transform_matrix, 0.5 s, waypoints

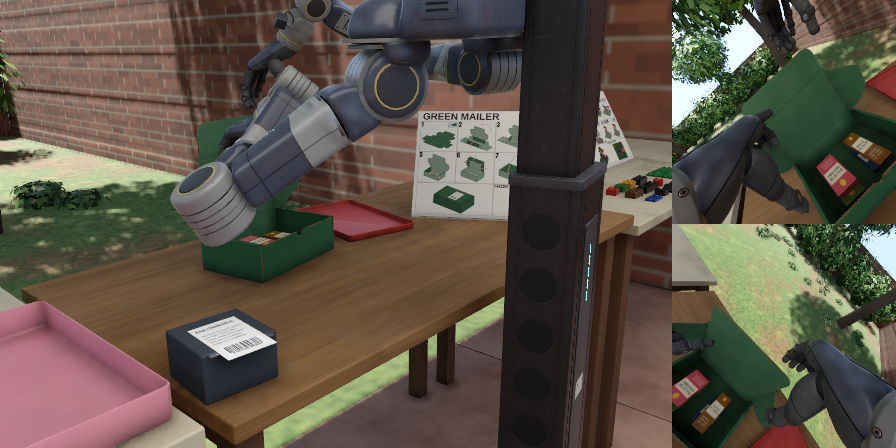R 547 -80 1115, -1 0 -100, 97 23 -1, 74, tips 15 3 125, 21 94 126, 4 92 126, -12 92 122, -27 94 108. L 459 87 1002, 30 -8 -95, -92 26 -31, 96, tips 16 12 123, 23 -140 101, 4 -87 125, -13 -87 122, -27 -89 109. Base. Camera -389 1048 1255, 54 -80 -28, -83 -55 -3
right matrix: -0.229 0.973 -0.010 0.547 0.974 0.229 0.000 -0.080 0.002 -0.010 -1.000 1.115; gripper: 0.074; thumb: 0.015 0.003 0.125; index: 0.021 0.094 0.126; middle: 0.004 0.092 0.126; ring: -0.012 0.092 0.122; little: -0.027 0.094 0.108
left matrix: -0.272 -0.916 0.295 0.459 -0.962 0.259 -0.083 0.087 0.000 -0.307 -0.952 1.002; gripper: 0.096; thumb: 0.016 0.012 0.123; index: 0.023 -0.140 0.101; middle: 0.004 -0.087 0.125; ring: -0.013 -0.087 0.122; little: -0.027 -0.089 0.109
base: 0.000 0.000 0.000

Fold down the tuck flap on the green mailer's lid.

right matrix: 0.073 0.997 0.000 0.641 0.997 -0.073 -0.002 -0.017 -0.002 0.000 -1.000 1.103; gripper: 0.075; thumb: 0.015 0.001 0.124; index: 0.021 0.092 0.125
left matrix: -0.254 -0.862 0.439 0.477 -0.967 0.226 -0.117 0.041 0.002 -0.455 -0.891 0.968; thumb: 0.015 0.012 0.123; index: 0.024 -0.140 0.101; ring: -0.013 -0.088 0.122; little: -0.028 -0.089 0.109
